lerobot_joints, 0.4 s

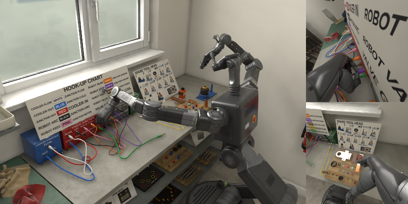R joints 143 72 -88 101 -58 95 -121, 396 -281 331, -27 55 -79, 94 -3 -34, 96, tips 15 -12 123, 21 106 124, 4 106 125, -13 107 122, -28 104 102. L joints 111 38 -107 50 -116 87 -68, 681 476 79, 21 1 -98, 7 -100 1, 0, tips 17 -39 107, 18 -54 110, 7 -45 63, -10 -43 56, -22 -42 51. Torso joints 169. Base. Camera -440 1334 974, 56 -68 -47, -76 -65 2
{"right_j1.pos": 143.2, "right_j2.pos": 71.8, "right_j3.pos": -87.9, "right_j4.pos": 101.1, "right_j5.pos": -58.1, "right_j6.pos": 95.3, "right_j7.pos": -121.1, "right_grip.pos": 100, "right_thumb_x.pos": 15.0, "right_thumb_y.pos": -12.1, "right_thumb_z.pos": 123.1, "right_index_x.pos": 21.1, "right_index_y.pos": 105.7, "right_index_z.pos": 124.2, "right_middle_x.pos": 4.0, "right_middle_y.pos": 106.3, "right_middle_z.pos": 125.3, "right_ring_x.pos": -12.5, "right_ring_y.pos": 106.7, "right_ring_z.pos": 121.6, "right_little_x.pos": -28.1, "right_little_y.pos": 104.4, "right_little_z.pos": 102.2, "left_j1.pos": 110.6, "left_j2.pos": 37.8, "left_j3.pos": -106.7, "left_j4.pos": 50.4, "left_j5.pos": -115.7, "left_j6.pos": 87.1, "left_j7.pos": -68.4, "left_grip.pos": 0, "left_thumb_x.pos": 16.6, "left_thumb_y.pos": -38.8, "left_thumb_z.pos": 106.5, "left_index_x.pos": 18.5, "left_index_y.pos": -54.4, "left_index_z.pos": 110.0, "left_middle_x.pos": 6.7, "left_middle_y.pos": -44.7, "left_middle_z.pos": 62.7, "left_ring_x.pos": -10.1, "left_ring_y.pos": -42.7, "left_ring_z.pos": 55.9, "left_little_x.pos": -21.8, "left_little_y.pos": -41.7, "left_little_z.pos": 51.1, "t1.pos": 169.2, "forward.pos": 0.0, "left.pos": 0.0, "turn_left.pos": 0.0}

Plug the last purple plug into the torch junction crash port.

{"right_j1.pos": 143.2, "right_j2.pos": 71.7, "right_j3.pos": -87.9, "right_j4.pos": 101.1, "right_j5.pos": -58.1, "right_j6.pos": 95.3, "right_j7.pos": -121.1, "right_grip.pos": 100, "right_thumb_x.pos": 14.9, "right_thumb_y.pos": -12.0, "right_thumb_z.pos": 123.1, "right_index_x.pos": 21.1, "right_index_y.pos": 105.6, "right_index_z.pos": 124.3, "right_middle_x.pos": 3.9, "right_middle_y.pos": 106.3, "right_middle_z.pos": 125.3, "right_ring_x.pos": -12.6, "right_ring_y.pos": 106.7, "right_ring_z.pos": 121.6, "right_little_x.pos": -28.2, "right_little_y.pos": 104.3, "right_little_z.pos": 102.2, "left_j1.pos": 110.3, "left_j2.pos": 37.1, "left_j3.pos": -106.7, "left_j4.pos": 49.1, "left_j5.pos": -115.6, "left_j6.pos": 86.9, "left_j7.pos": -69.0, "left_grip.pos": 0, "left_thumb_x.pos": 17.6, "left_thumb_y.pos": -31.7, "left_thumb_z.pos": 105.5, "left_index_x.pos": 17.5, "left_index_y.pos": -62.3, "left_index_z.pos": 106.9, "left_middle_x.pos": 6.7, "left_middle_y.pos": -44.6, "left_middle_z.pos": 70.2, "left_ring_x.pos": -10.0, "left_ring_y.pos": -40.4, "left_ring_z.pos": 64.3, "left_little_x.pos": -20.8, "left_little_y.pos": -39.7, "left_little_z.pos": 56.1, "t1.pos": 169.2, "forward.pos": -0.2, "left.pos": 0.0, "turn_left.pos": 0.0}
